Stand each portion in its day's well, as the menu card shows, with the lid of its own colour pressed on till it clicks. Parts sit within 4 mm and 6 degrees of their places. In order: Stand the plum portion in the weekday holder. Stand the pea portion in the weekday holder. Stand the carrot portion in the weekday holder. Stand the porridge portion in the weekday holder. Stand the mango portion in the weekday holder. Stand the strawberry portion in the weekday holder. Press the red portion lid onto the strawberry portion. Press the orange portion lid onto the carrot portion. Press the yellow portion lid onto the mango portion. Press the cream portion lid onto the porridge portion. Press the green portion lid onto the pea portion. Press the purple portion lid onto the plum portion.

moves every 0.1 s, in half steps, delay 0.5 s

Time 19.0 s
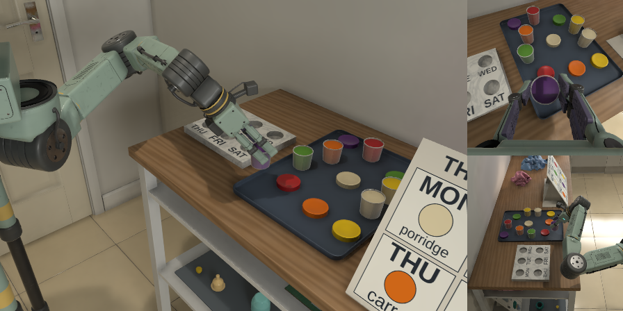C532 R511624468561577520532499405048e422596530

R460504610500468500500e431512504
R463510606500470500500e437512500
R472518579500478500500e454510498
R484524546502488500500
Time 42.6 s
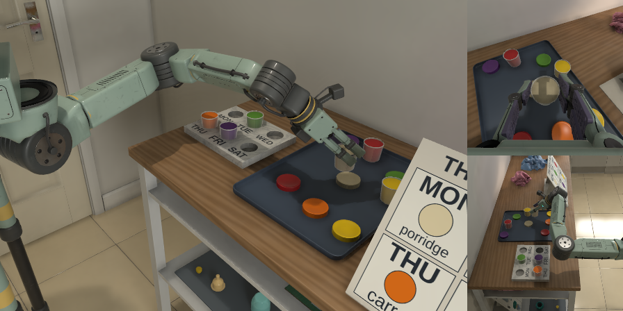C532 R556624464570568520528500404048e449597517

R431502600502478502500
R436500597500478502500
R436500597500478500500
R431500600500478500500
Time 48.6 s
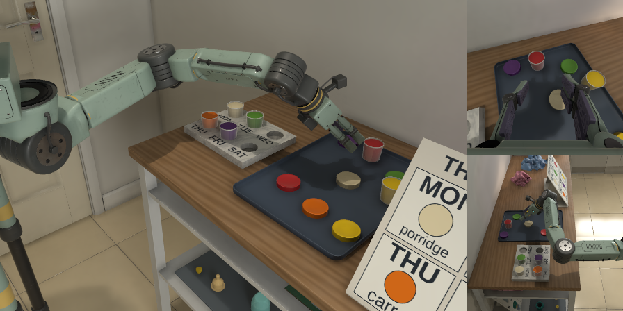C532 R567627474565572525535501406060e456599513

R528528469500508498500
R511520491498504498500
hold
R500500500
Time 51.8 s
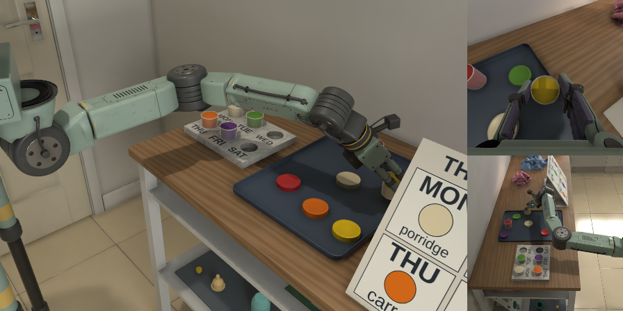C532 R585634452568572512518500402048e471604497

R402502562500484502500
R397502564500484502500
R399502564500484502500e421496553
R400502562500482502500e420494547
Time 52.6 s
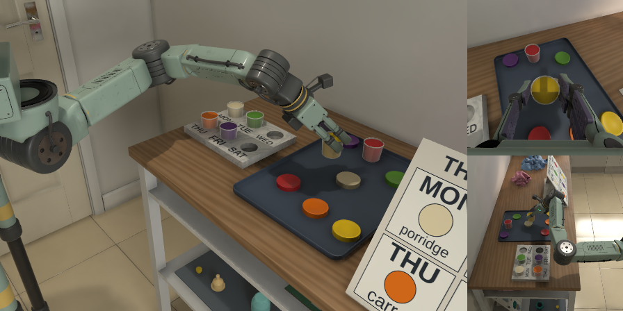C532 R549624475565571525537499407048e445598521

R402506562500484502500
R406512559500484502500
R432518544500488502500
R458526527500492502500
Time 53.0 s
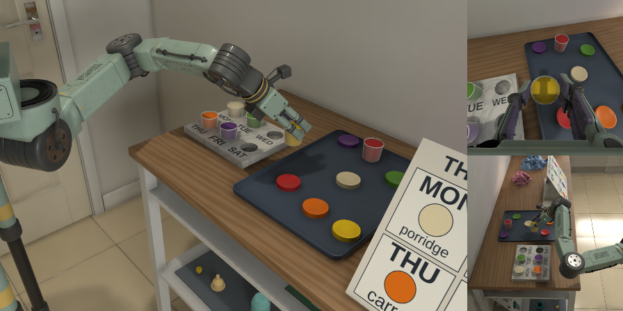C532 R528624489562572533548500412048e426598529

R482520512
R494508503
hold
hold
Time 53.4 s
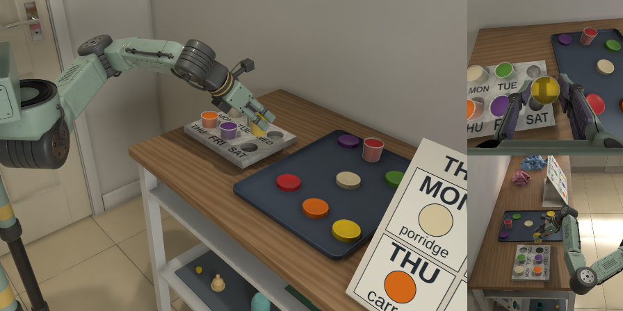C532 R510626500558572539556500417048e408601534

hold
R500518500
R500538500
R498552500
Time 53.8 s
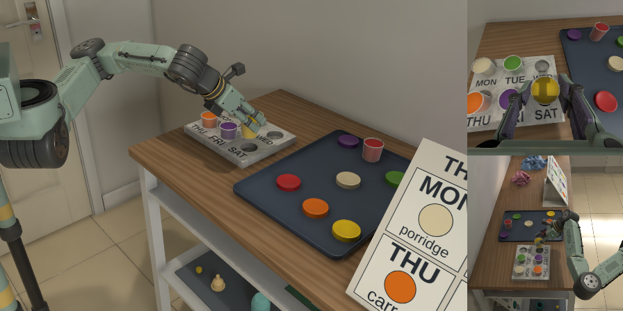C532 R508628502557572540557500418048e405603534

R498550500e494522501
R498540500e496514500
R500530500
R500516500
hold
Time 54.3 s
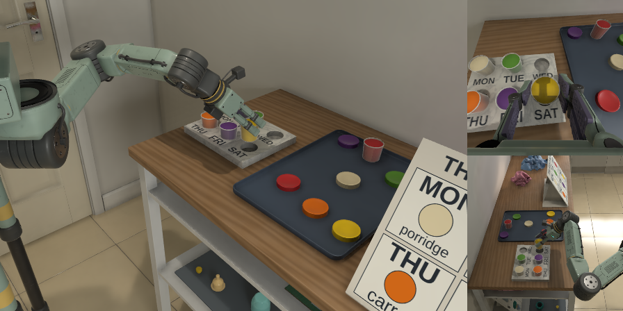C532 R508633502557572540557500418048e405606535

hold
hold
R500502500500498500512
hold
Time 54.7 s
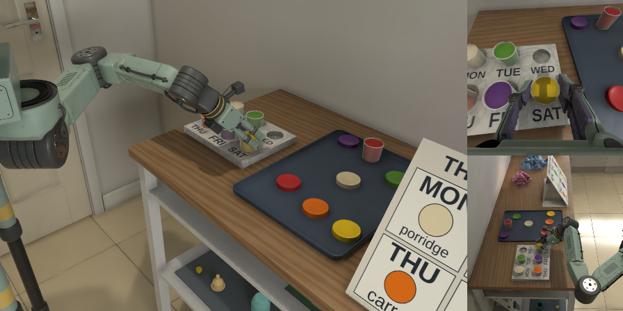C532 R507641502557572540557500418048e404609535

R500500500500500500500
hold
hold
hold
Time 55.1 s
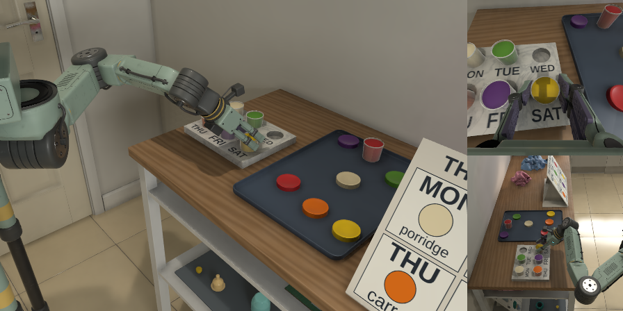C532 R507642502557572540558500418049e404609535

R500482500
R504462500
R524436499500502500500
R551428496500504500500
R581446494502506498500
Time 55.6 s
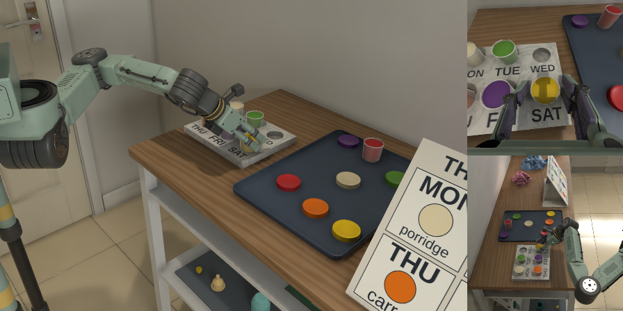C532 R507642502557572540558500418060e404609535

R602472492502508498500
R614492494502510498500
R616498492500510496500e582494476
R616502492500510496500
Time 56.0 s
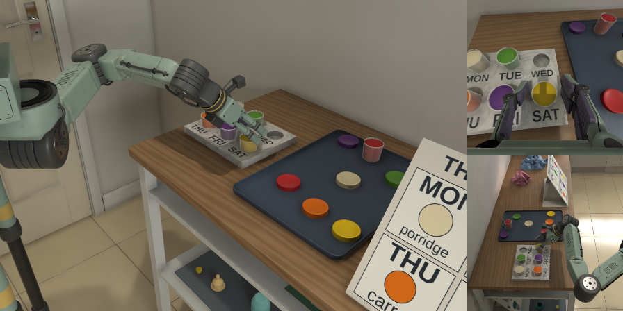C532 R511632501557572539557500418060e409603534

R614500492502510496500
R612502494502508496500
R614500492503508494500
R614500492503510494500
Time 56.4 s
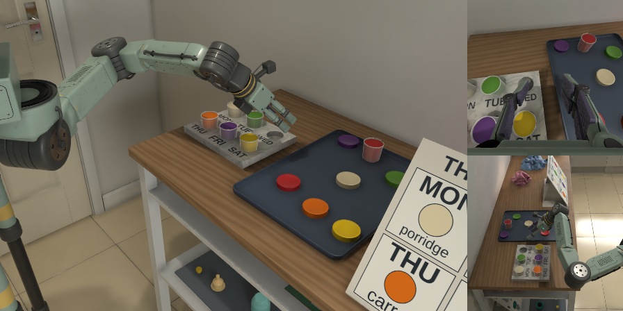C532 R532627500559572537552500415060e426600530

R614502492502510496503
R612510492500510496500e571504448
R606518493500510496500
R577526495
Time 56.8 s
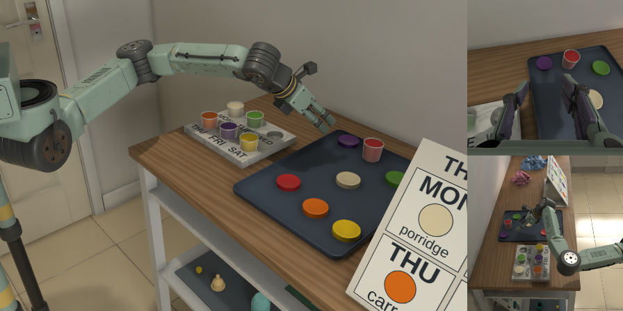C532 R555627498562571533547500412060e443601522

R543530497502504496500
R516520500
R504508502
hold
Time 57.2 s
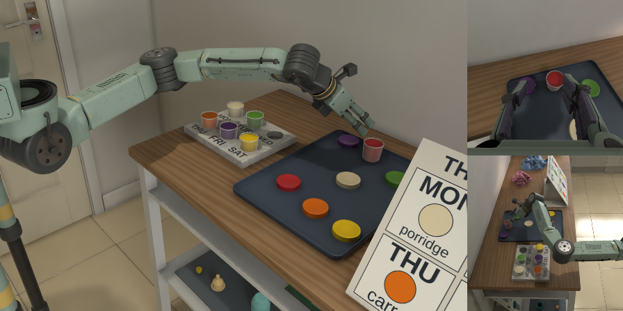C532 R579628496566569530541500409063e458602511

hold
R500502500
hold
hold
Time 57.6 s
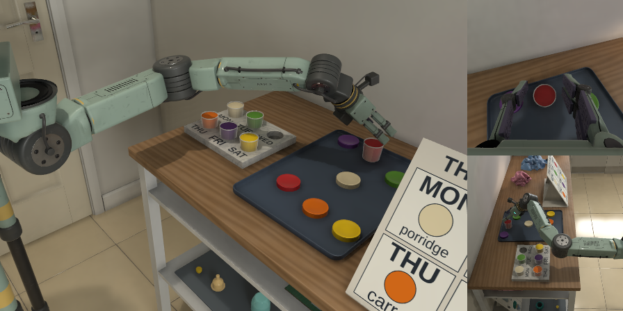C532 R587632495567568529539500408063e462604508

R500510500
R500520500
R500536502
R500542502
R500536500
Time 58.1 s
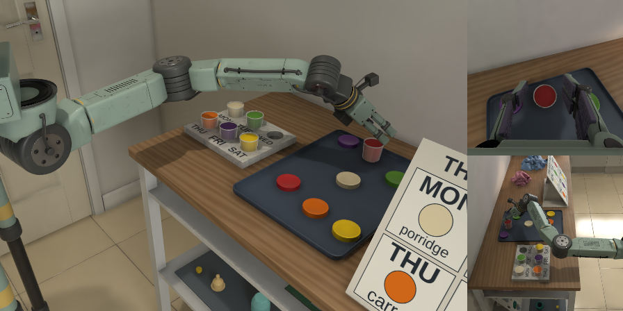C532 R587632495568568529539500408063e462604508

R500524498500500500482
R500514498
R500506500
hold
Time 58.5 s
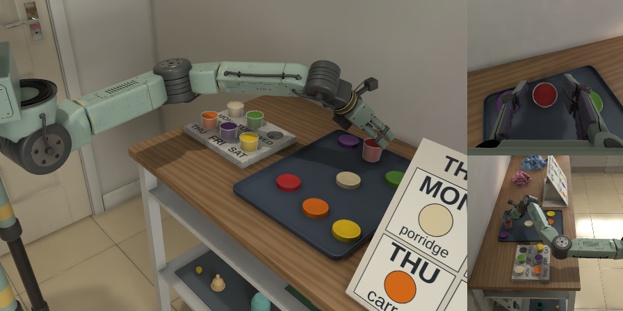C532 R587637496567568529539500408063e461608508

R500500500
hold
R500500500500500500495
hold
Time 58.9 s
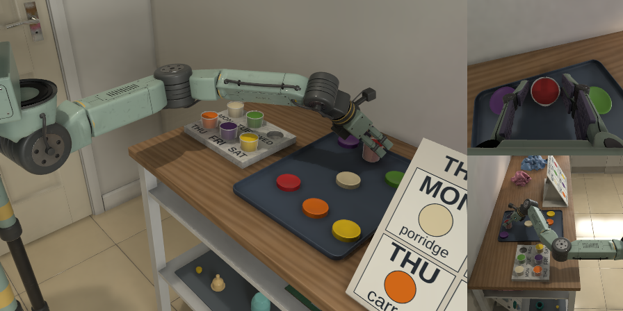C532 R587642495567568529539500408053e461610509

hold
hold
hold
R500484500
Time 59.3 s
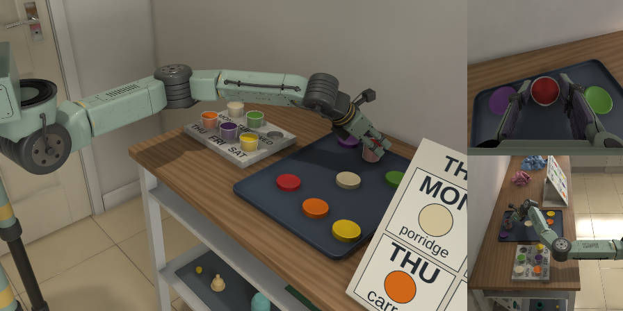C532 R587642495567568529539500408048e461610509

R498462502
R487430504
R470412510500496500500e482452512
R441428521500492500500e462456530
R413456532500490502500e440472547
R397484538498488502500e422486557
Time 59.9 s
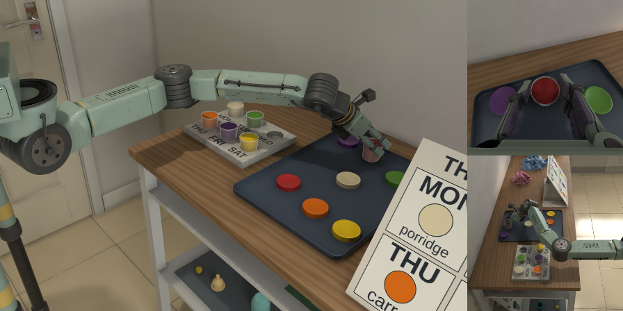C532 R587640495567568529539500408048e461608509

R392494539498486500500e419492554
R390502539500486500500
R390502539500486502500
R392502539500486502500
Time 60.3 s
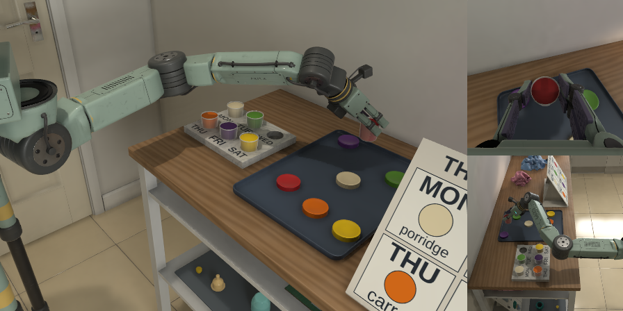C532 R578626498567568531542500409048e454601515

R392502541500486502500
R394506539500486502500
R399512538498488502500
R426522527498490502500
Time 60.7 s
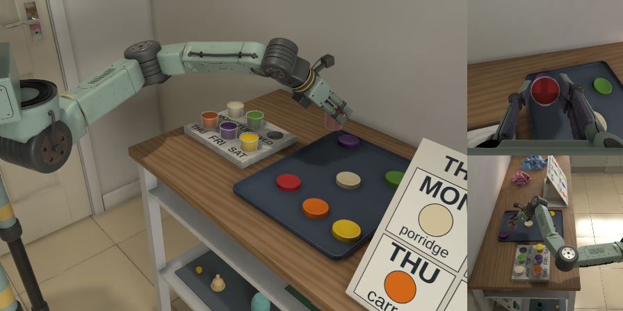C532 R556624507564567537550500413048e436600526

R458526517500494502500
R481520506
hold
hold
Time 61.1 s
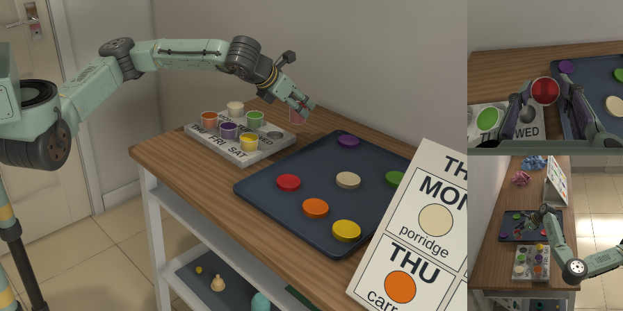C532 R534624515560568543558500419048e418602532

hold
hold
R500518500
R500538500e496512501
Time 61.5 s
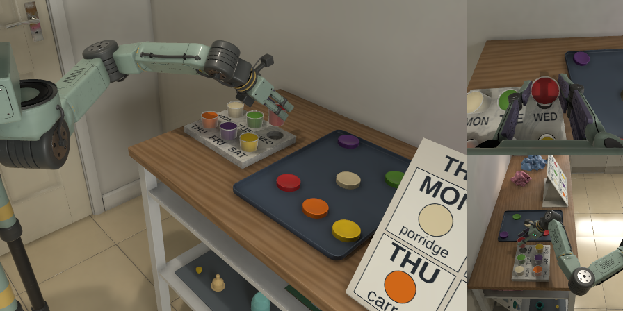C532 R526629518558568545561500421048e413604533

R500552500
R498548500
R498540500
R500530500
R500518500
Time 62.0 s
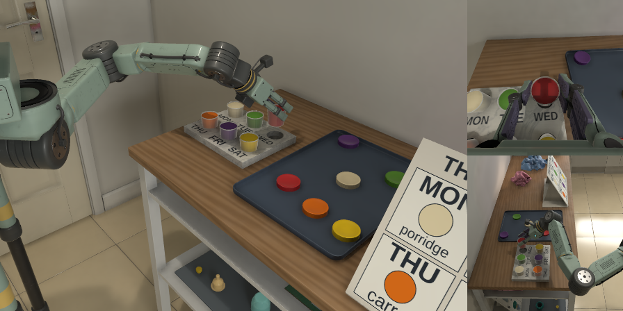C532 R526631518558568545561500421048e413605534

hold
hold
R500502500500500500512
hold
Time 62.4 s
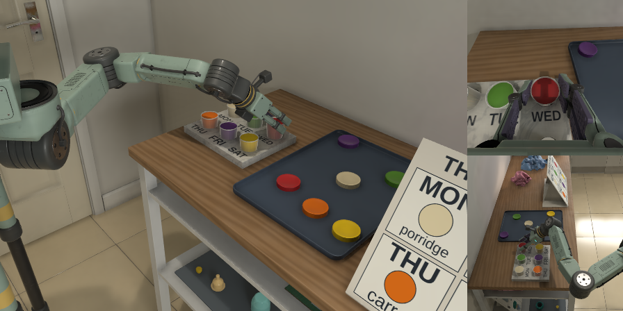C532 R526640518558568545561500421048e412609534

hold
hold
hold
hold
